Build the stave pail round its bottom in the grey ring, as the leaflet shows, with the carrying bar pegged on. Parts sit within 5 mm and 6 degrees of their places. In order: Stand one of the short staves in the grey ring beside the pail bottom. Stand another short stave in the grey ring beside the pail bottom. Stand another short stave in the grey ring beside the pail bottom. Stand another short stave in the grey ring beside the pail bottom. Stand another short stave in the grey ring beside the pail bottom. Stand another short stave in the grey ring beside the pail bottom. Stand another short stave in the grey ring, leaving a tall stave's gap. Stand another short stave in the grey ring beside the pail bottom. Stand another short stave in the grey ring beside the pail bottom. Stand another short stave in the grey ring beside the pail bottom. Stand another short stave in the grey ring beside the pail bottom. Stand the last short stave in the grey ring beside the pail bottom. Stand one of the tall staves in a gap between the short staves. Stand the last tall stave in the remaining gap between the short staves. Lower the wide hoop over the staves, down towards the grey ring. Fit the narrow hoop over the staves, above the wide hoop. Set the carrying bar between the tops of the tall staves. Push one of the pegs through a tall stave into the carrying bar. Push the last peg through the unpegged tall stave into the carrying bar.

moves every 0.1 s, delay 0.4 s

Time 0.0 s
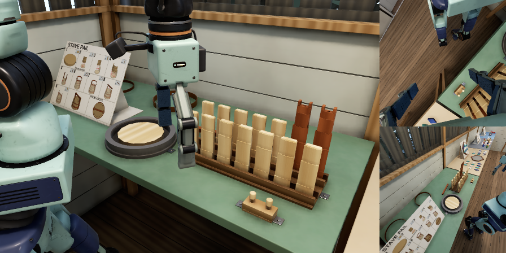C528 R493569364501600500473500596138e418459387

hold
R500497500
R500490500e500491500
R500482500e500482500
R500478500e500478500
R500478500e499479500
R500480500e500480500
R500487500e502483500
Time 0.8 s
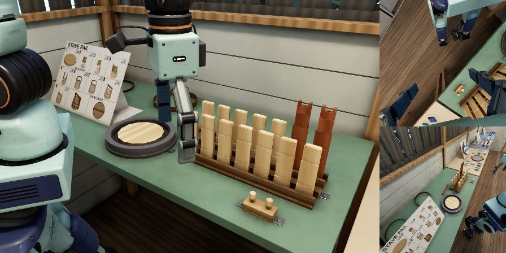C528 R493566364501600500473500596138e418458387

hold
hold
hold
hold
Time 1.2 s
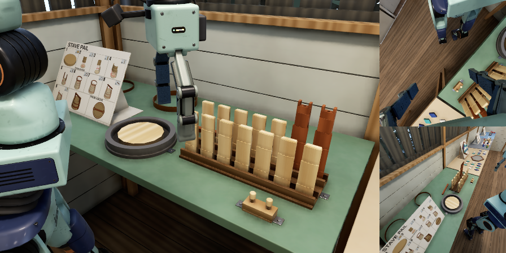C528 R493556364501600500473500596138e418448387

hold
R500500500 B500500502
B502499511
B505498524
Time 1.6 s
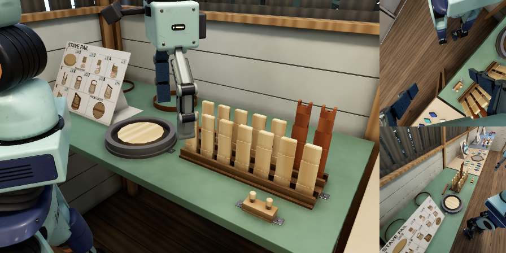C528 R493556364501600500473500596138e418446387

B508497537
B510496548
B511495558
B513494566
B514494571
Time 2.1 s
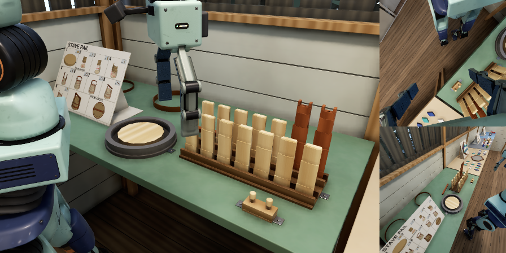C528 R494556367501600500469500595138e419446387

B515494576
B515494575
B515494573
B514495569
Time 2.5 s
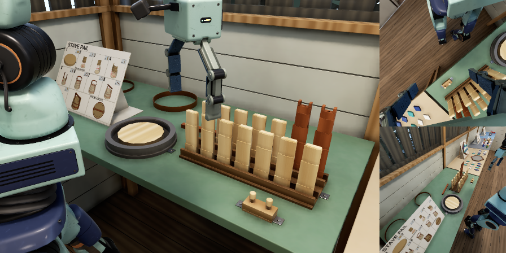C528 R502556381501600500454500589138e424446389

B513495563
B511496555
B508496544
B506497533
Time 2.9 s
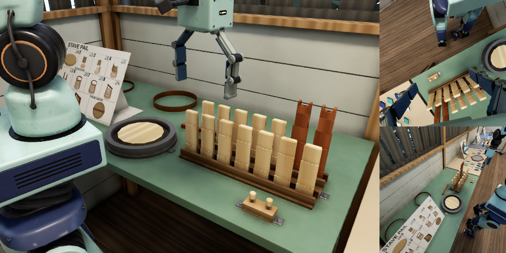C528 R508556402500600500435500576138e430446392

B504498519
hold
hold
hold
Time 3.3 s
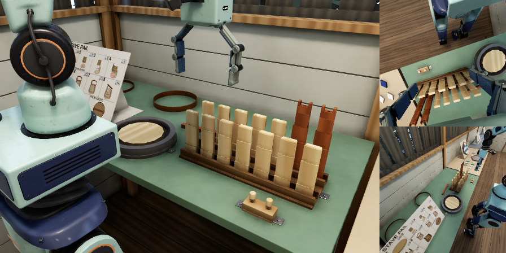C528 R509556418500600500423500564138e434446395

hold
hold
R498507512500487500460
R496515525500473500460
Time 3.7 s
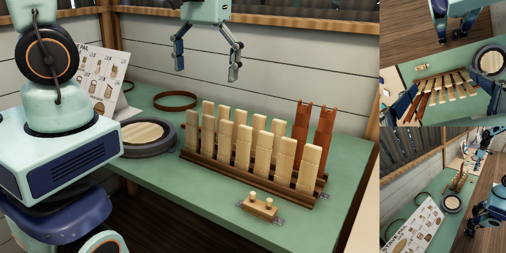C528 R509556421500600501421500561138e435446396

R494521536500463500460
R493524542500456500460
R493525544500453500460
R493525545500453500460
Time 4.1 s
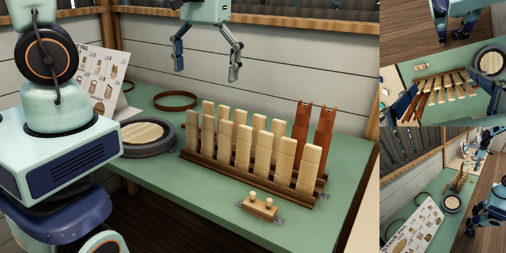C528 R508557423500600501417500555137e436446396

R492526545500453500460
R493527543501454500467
R494531538501459501500
R495536531501467500500
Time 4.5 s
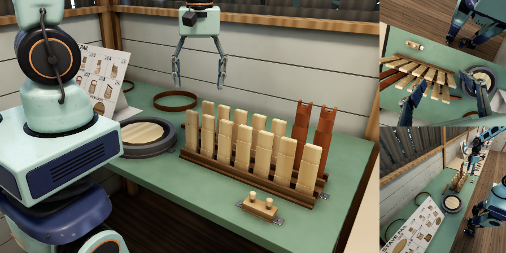C528 R506567440500600500400500496089e445447403

R496538519501480500500
R498537507501491500500
R499534502
R500528500
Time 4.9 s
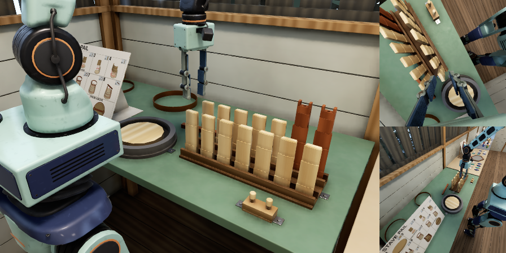C528 R503580458500600499425499434041e457452414

R500516500
hold
hold
hold
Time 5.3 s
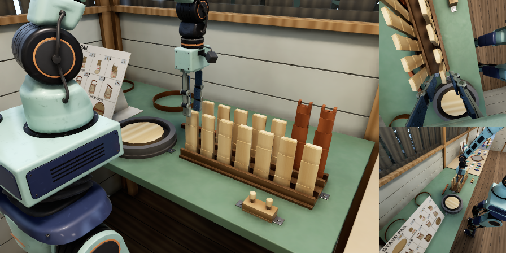C528 R503596464499600499439499420041e467458423

R500500500500500500460
hold
hold
hold
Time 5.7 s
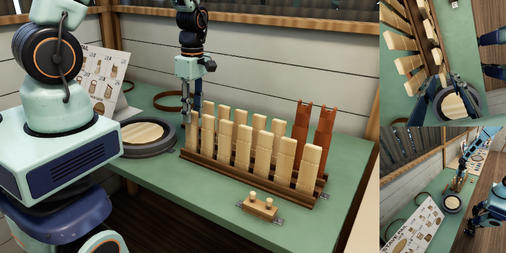C528 R503600464500600500439499421041e469460425

hold
hold
hold
hold
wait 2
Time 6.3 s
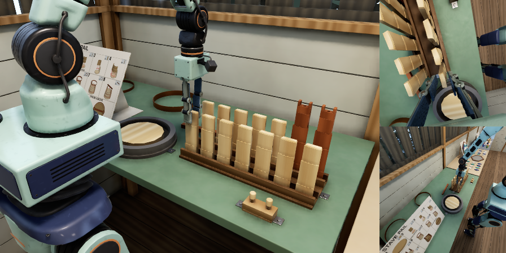C528 R503600464500600500439499421034e469460424

R500497500
R501484500
R500468500500501500500
R499457502500505500500
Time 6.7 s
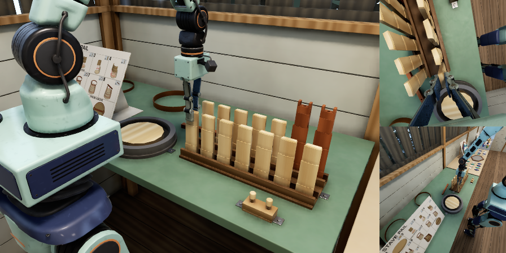C528 R503600464500600500439500421014e469460424

R497455505500511500500
R492466512500526500500
R488480519499542500500
R486492523499549500500
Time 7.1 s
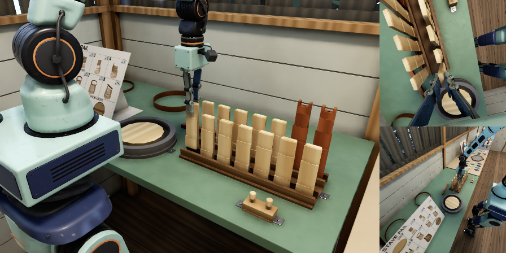C528 R503593464500600500439500421014e465457421

R486499524500551500500
R486502522500551500500
R486503522500551500500
R485503523500551499500
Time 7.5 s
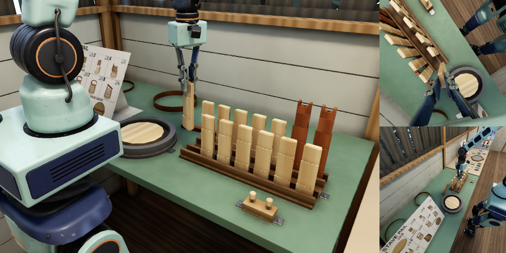C528 R499578469500600500414500449014e456452417

R485503523500550499500
R485503523501551499500
R486503523501551500500
R485502522500551500500
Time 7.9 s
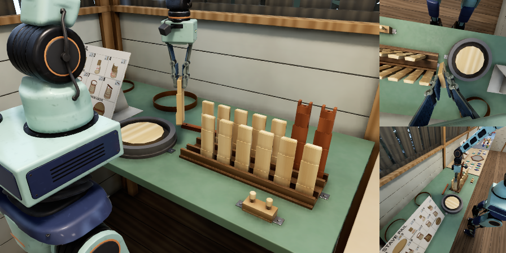C528 R493578480499600499405500532014e454454424

R485503522500551500500
R486503523500551499500
R486503523500551499500
R485503523500551499500
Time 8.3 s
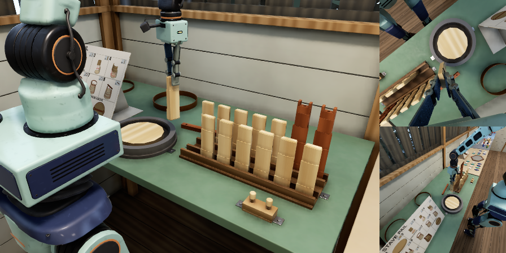C528 R486580490499600500454500589014e450456431

R486504522501550499500
R488506519501542499500
R491507514500532499500
R495505507500518500500
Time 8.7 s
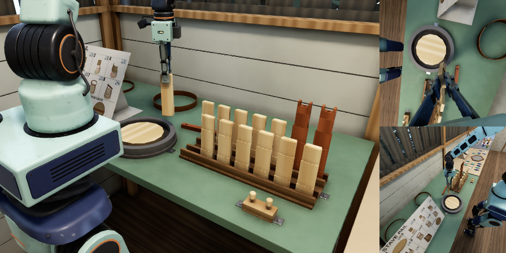C528 R480581500499600499528501596014e445459439

R499502502501506500500
R501500500501501500500
hold
R499501500
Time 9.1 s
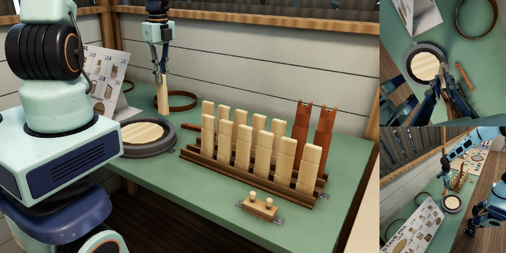C528 R476583508500600499576501565014e440463446

R496507499
R494514498
R495520498
R498521499
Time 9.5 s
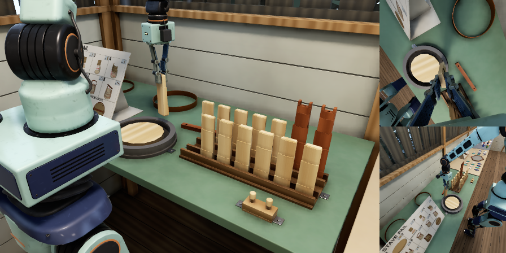C528 R476584508500600500577500564014e439463447

R500521499
R499519499
R498517499
R499514499
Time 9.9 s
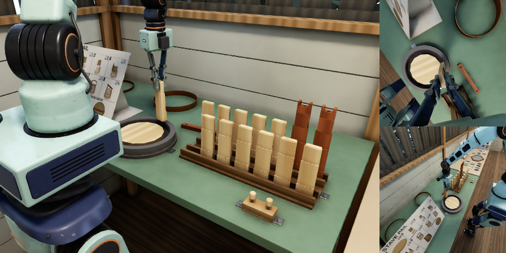C528 R474590507500600500577500564014e439464449

R500508499
hold
hold
R500503500499501500528
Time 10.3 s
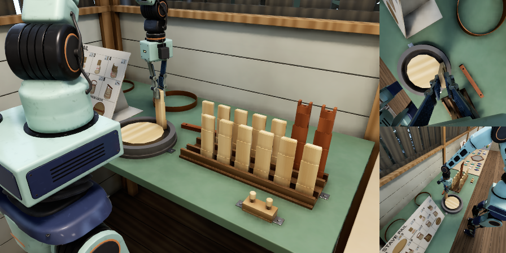C528 R473598507500600500577500564014e440468453

hold
R500503500
hold
hold
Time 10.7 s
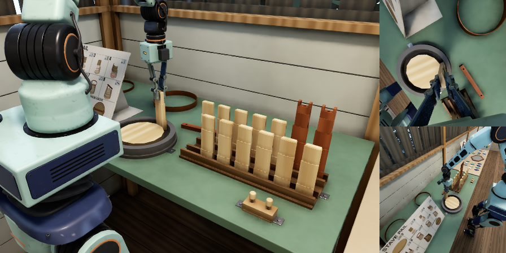C528 R473599507500600500577500564014e440468454

hold
R500497500
R500483500
R500468500
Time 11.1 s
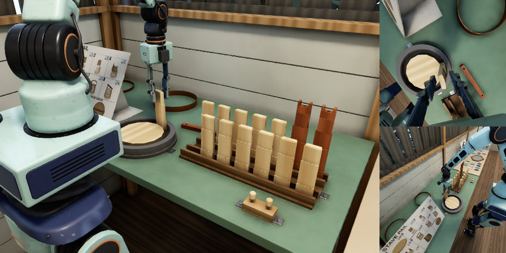C528 R473600507500600500578500563042e440469454

R502457499500499500500
R508456496
R522466488500497500500
R537481479500494501500
R549494472499493501500
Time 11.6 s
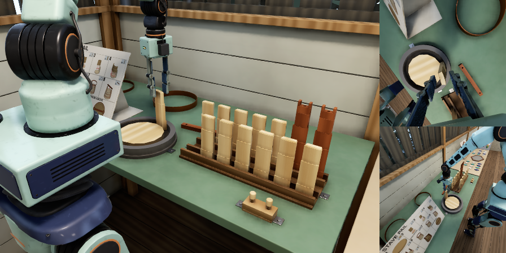C528 R473592507500600500578500563042e439465450

R554501469499492500500
R556504467500492500500
R555506467500492500500
R547514472500493499500
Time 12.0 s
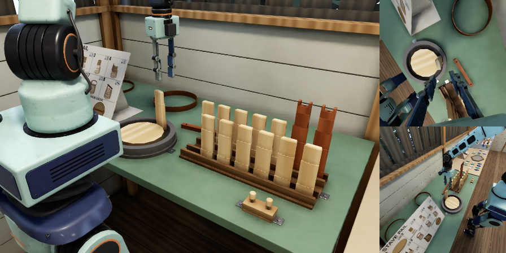C528 R482578502500600501574500567042e441459441

R536524479500494499500
R521533488
R509537495
R501535499
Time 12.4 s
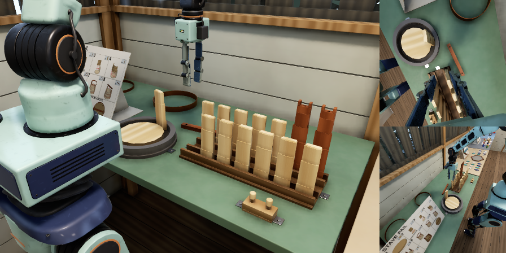C528 R506579487499600500566500576042e452460439

R499530500
R499518500500500500500
hold
hold
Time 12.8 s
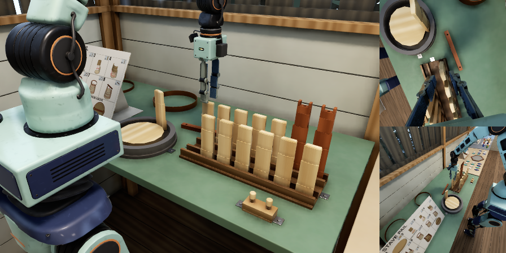C528 R517592481499600500561500579042e462466443

hold
R500500500500500500460
R500500500500500500460
R500500500500500500460
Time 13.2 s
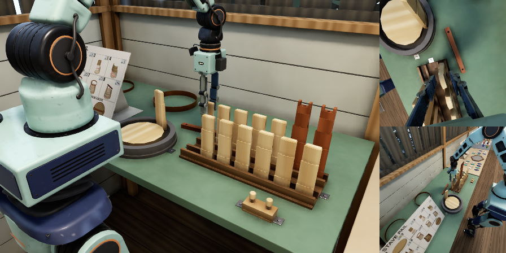C528 R516601481499600500561501579042e464470446

hold
hold
hold
R500498500
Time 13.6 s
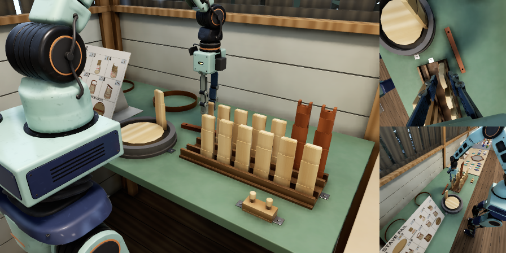C528 R516600481500600500561500579029e464469446

R500484500
R500469500500499500500
R498459501500494500500
R494457502500487500500
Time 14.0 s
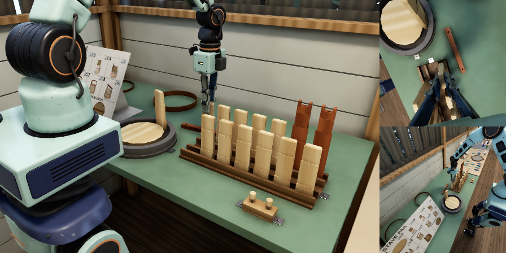C528 R516601481500600500561500579014e464469446

R486468505499473500500
R479482507499460501500
R476494508500453501500
R475499508500451501500
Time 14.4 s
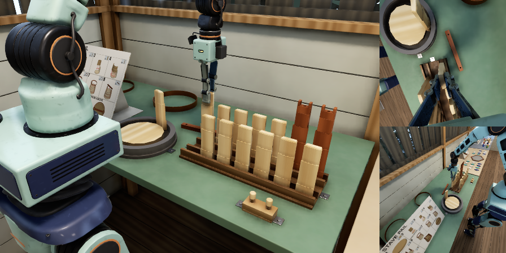C528 R516589481500600500558500581014e460464441

R475502507500452501500
R475503507500452501500
R475503507500451501500
R475503508501451501500
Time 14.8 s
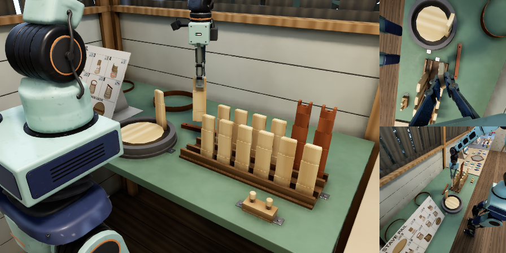C528 R508580484500600500508500600014e456459435

R475503508500451501500
R475503508500451501500
R474503510500451501500
R474505513501453501500
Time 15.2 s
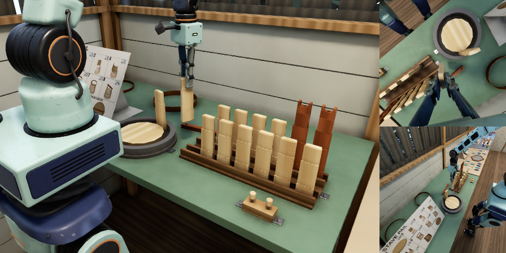C528 R497581487500600500439500580014e455457432

R477507518501462501500
R483507520500474501500
R490505514500486500500
hold
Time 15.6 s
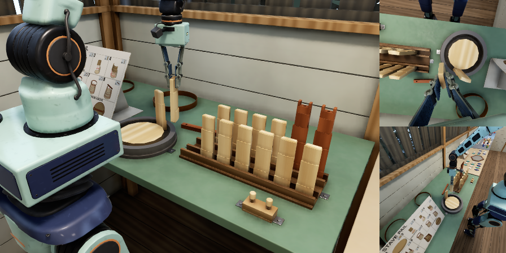C528 R486582491500600500402500518014e455457431

hold
hold
R499508500
R499516501500501499500
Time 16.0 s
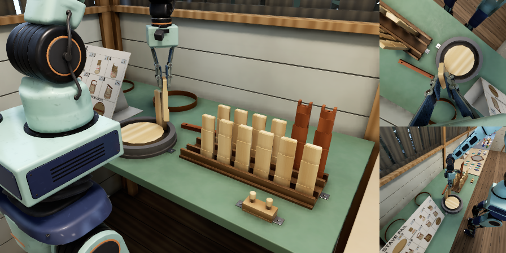C528 R479585498500600499403499476014e457459435

R500520501
R500520500
R499519499
R499517500
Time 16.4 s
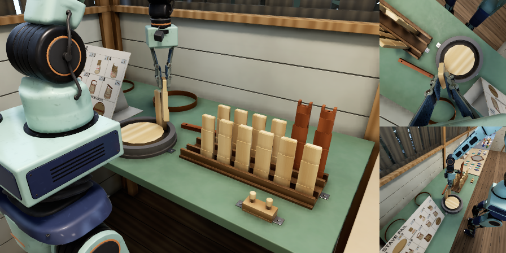C528 R479586498500600500403500476014e457460435

R498516500
R498513501
R499507500
R500503500
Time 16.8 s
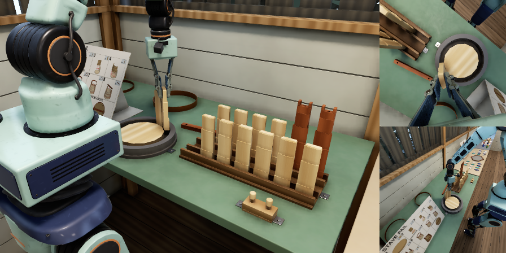C528 R478595498501600500403501477014e459463440

hold
hold
R500503500500500500528
hold
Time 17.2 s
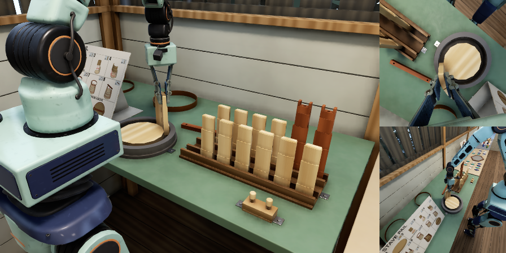C528 R478600499501600500403501477014e459465443

hold
hold
hold
hold
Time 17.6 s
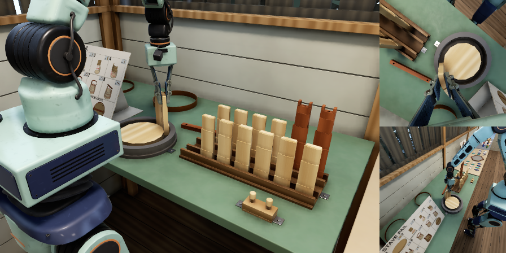C528 R478600499501600500403501477017e459465443

R500492501
R500477501
R501464500500501500500
R502457497499503500500
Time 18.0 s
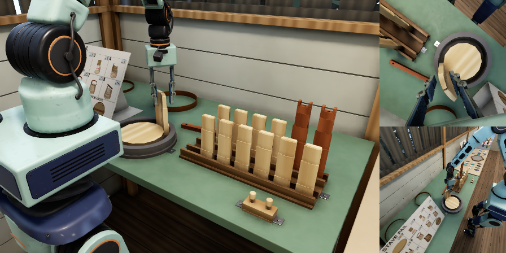C528 R478600499501600500403501477042e460465443

R507460492499512501500
R514470484500527500500
R521483477500539500500
R523494472500544500500
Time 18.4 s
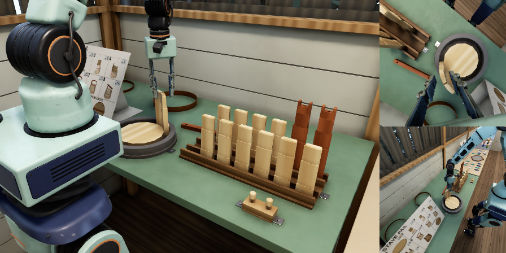C528 R478592499501600500403501477042e457461438

R525501471500547500500
R525503471500547500500
R525502471499548500500
R525502470499548500500
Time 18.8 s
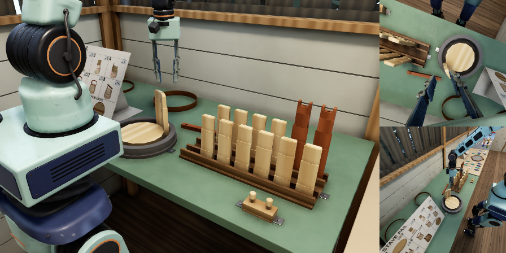C528 R482579494501600500400501505042e453456429

R525502471500547499500
R525503471500548499500
R525503471499548500500
R525503470499548500500
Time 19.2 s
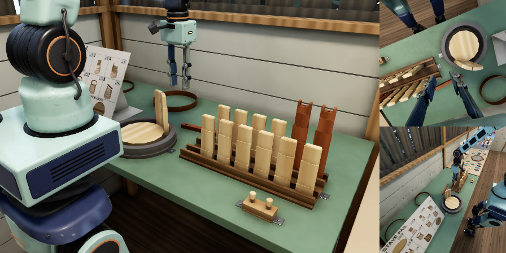C528 R494579479500600500434500575042e452454425

R524508471500545499500
R521517474500542499500
R516527481499532500500
R509534490499516500500
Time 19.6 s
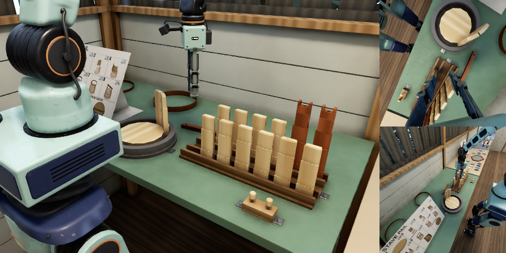C528 R505580466500600500500500600042e454454424

R503534497500505499500
R500531499
R499523500
hold
